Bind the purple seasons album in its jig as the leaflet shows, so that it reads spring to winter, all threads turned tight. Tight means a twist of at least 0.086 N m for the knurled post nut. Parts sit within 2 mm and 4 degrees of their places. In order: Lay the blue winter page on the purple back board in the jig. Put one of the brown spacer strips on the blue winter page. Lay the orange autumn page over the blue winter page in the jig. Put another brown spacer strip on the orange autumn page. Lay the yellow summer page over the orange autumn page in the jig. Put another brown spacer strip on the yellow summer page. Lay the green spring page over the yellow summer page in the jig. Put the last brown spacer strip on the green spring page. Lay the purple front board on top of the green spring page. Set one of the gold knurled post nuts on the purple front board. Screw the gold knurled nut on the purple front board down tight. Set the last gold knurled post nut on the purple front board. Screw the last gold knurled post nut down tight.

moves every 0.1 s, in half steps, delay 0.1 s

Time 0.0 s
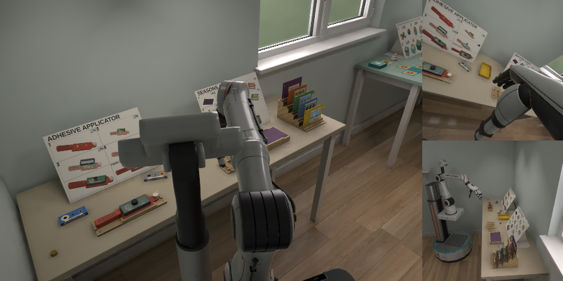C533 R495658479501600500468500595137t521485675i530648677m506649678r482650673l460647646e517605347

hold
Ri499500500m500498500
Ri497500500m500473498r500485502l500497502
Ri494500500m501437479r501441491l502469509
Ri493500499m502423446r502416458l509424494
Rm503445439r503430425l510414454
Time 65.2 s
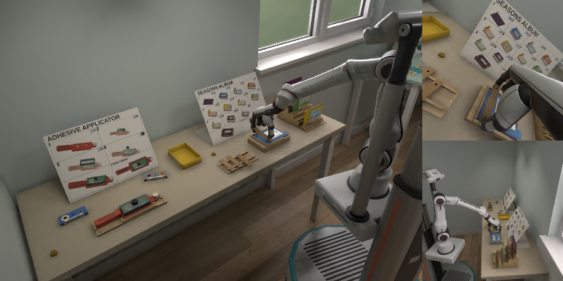C533 R555713591499600498443501582064t522509676i521625678m509564589r485561580l469559572e655602514

R478484470500500502500
R467490451
R457498438
R454512435498500501500
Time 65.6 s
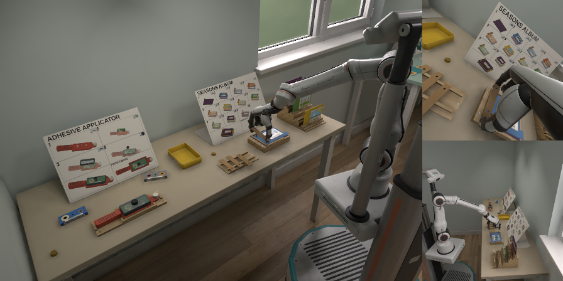C533 R549711583499600499443500582064t522509676i521625678m509564589r485561580l469559572e654602514

R455524438
R460534445
R464538452t499508500i501494500
R475536465
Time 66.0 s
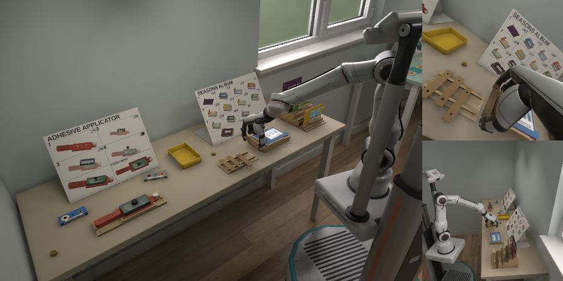C533 R539717570499600498443501582064t522509676i521625678m509564589r485561580l469559572e647603515

R487530478
R496526491
R500522498
R502518500
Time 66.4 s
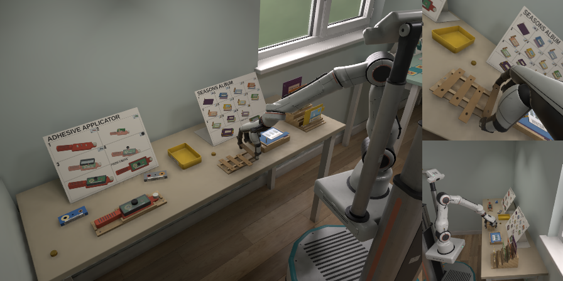C533 R536724566498600498443501582064t521509676i521624677m509564589r485561580l469559572e643603516

R502514500500500502500t500506500i500496501
Rt500502500i500498500
Rt500499500i500501500
Rt500499500
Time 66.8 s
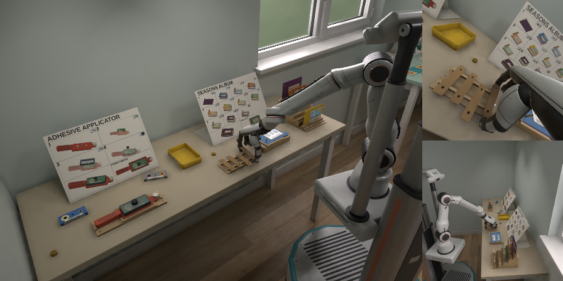C533 R536726566498600497443501582065t521508676i521625678m509564589r485561580l469559572e642604516

Rt500498500i500502500
Rt500498500i500502500
Rt500495500i500505500m500499503r500499502l500499502
Rt500490500i500509500m500499508r500498506
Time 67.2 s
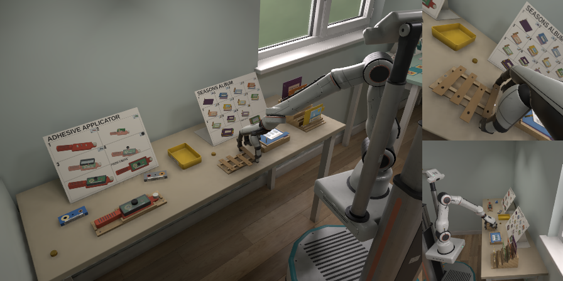C533 R536726566498600497443501582069t521506676i521628677m509564589r485561580l469559572e642604516

Rm500499508r500498505l501497507
Rm500500509r500498509l501499504
Rt501499500m500500508l501498507
Rm500499507r500499507l501499506
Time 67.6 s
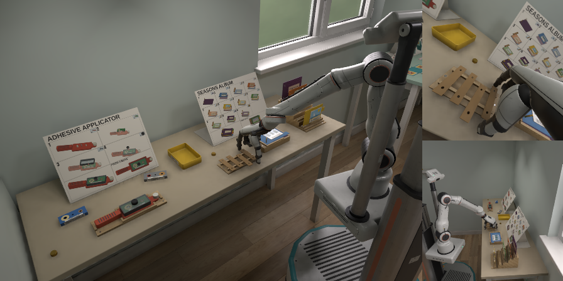C533 R536726566498600497443501582082t521496676i521636678m509563599r486558588l469557578e642604516

Rr500500503l501498504
R502494500r500500502l501500502
R502486500l501500501
R502480500502500500500m500500501
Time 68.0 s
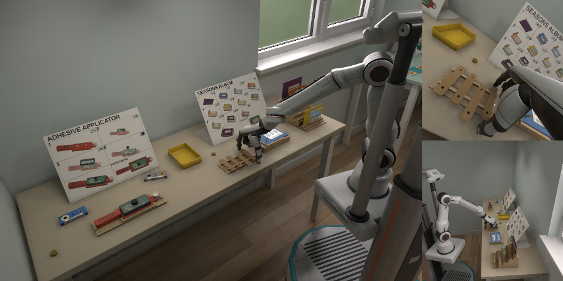C533 R536726566498600497443501582081t522496676i521636678m509562605r486557593l470555584e643604516

R500478500504498499500l500500501
R498478500507498498500
R498482500507498498500
R500490498
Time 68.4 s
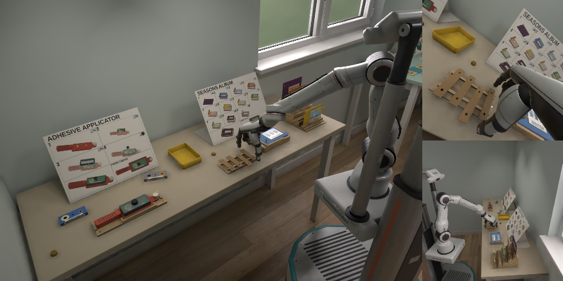C533 R536721566499600501442498581081t522496676i521636678m509562606r486557593l469555584e644603515

hold
hold
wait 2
R502504500
R502512500502500499500
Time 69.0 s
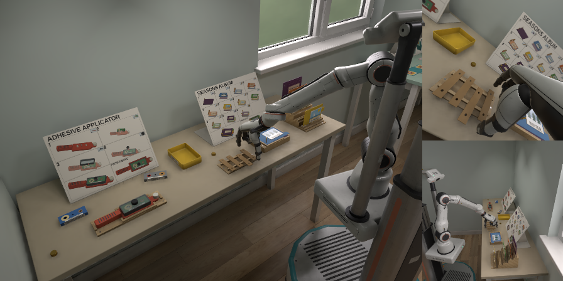C533 R535721566499600502441498581081t522496676i521636678m509562606r486557593l469555585e644603515

R502516500
R502518499
R504516499
R504514499
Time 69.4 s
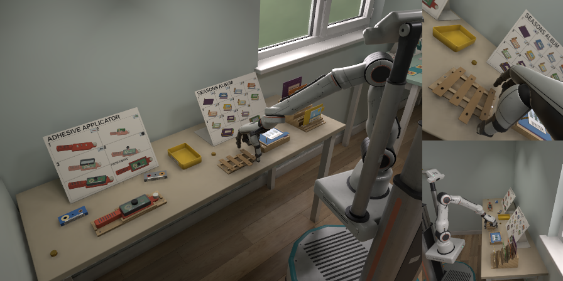C533 R536724566500600503441498581081t522496676i521636678m509562606r486557593l469555585e642604516

hold
hold
R500498500
Rt500507500i500493500
hold
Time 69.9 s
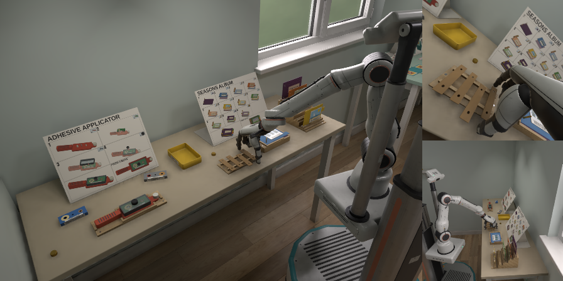C533 R536726566500600503441498581081t522497676i521636678m509562606r486557593l469555585e641604516

Rt500506500i500493500
Rt500506500i500493500
Rt500506500i500493500
Rt500504501i500495501m500500499
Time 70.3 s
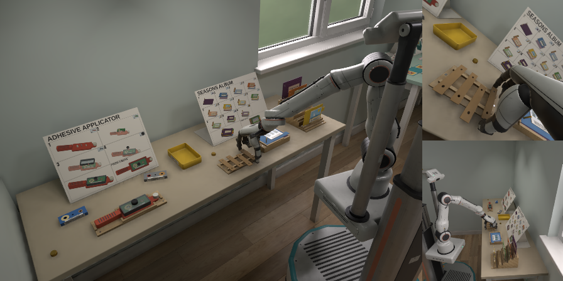C533 R536726566500600503441498581070t522504676i521628677m509562606r486557593l469555585e641604516

Rt500508501i501492501m500500496r500500497l501501497
Rt500509501i501491501m500499495r500500496l501501496
R504492501m500500495r500500496
R503484503m500500495r500500496l501501496
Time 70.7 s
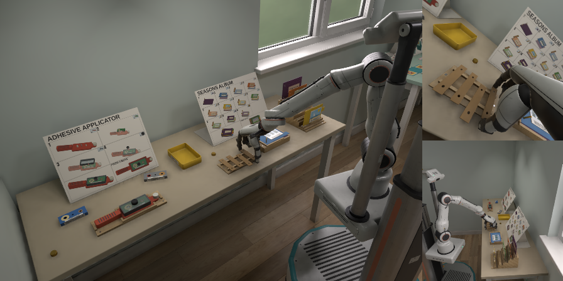C533 R536726566500600503441498581069t522504677i522627678m509561601r486557590l470556581e642604516

R508472508m500500495r500501496
R516460518m500500496r500501496l501501497
R526450531m500500496r500501496l500501497
R535448541m500500496r500501496l500501497
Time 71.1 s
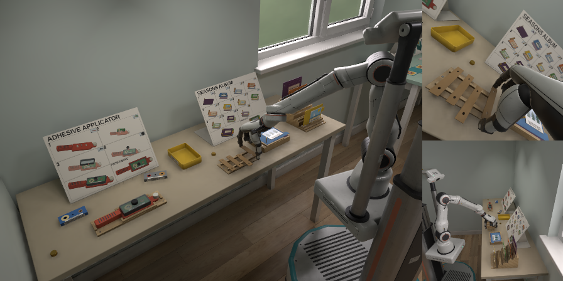C533 R538719569500600503441497581069t522504677i522627678m509561595r486558586l470558577e648603515

R545452552m500500496r500501496l500501497
R550460559
R551470562500500500500m500502498r500501497l500501497
R551482562
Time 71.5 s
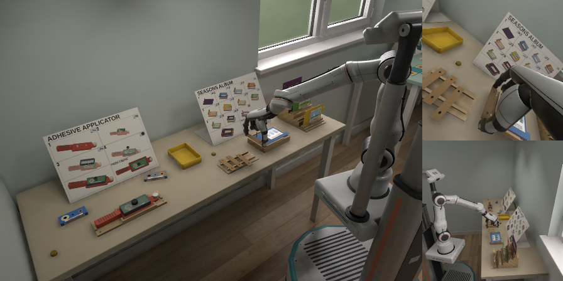C533 R548710580499600503441497581069t521504677i522627678m509562591r486559582l469559574e656602513

R544494556500500500500m500502498r499502498
R536498546
R526500531
R513498513
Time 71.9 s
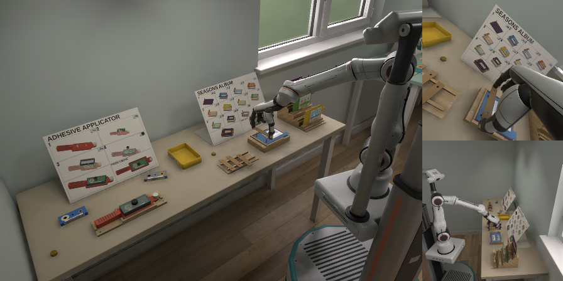C533 R556708592499600502441498581070t521504677i522627678m509564589r486560579l469560572e658602512

R505498503
hold
hold
hold
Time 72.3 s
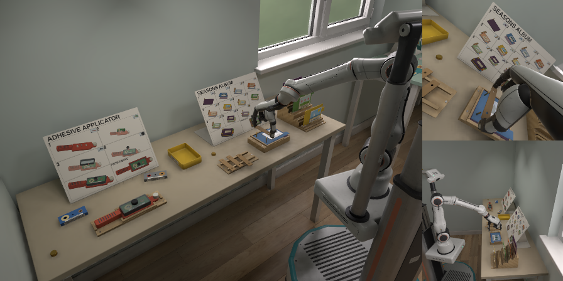C533 R557708593499600502441498581070t521504677i522627678m509564589r485560579l469560572e658602512

hold
hold
hold
R499508498
R493516494t502509500i500492500
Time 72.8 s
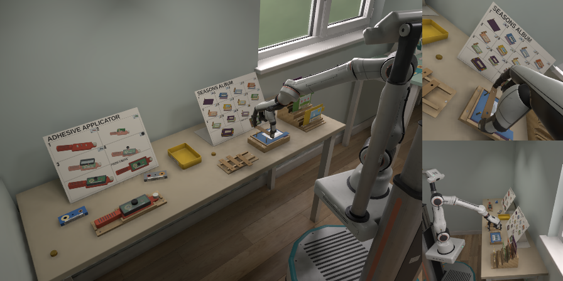C533 R557709592499600502441498581070t521504677i522627678m509564589r485560579l469560572e657602513

R491518494500502500500
R493516496
R497510497
Rt499508501
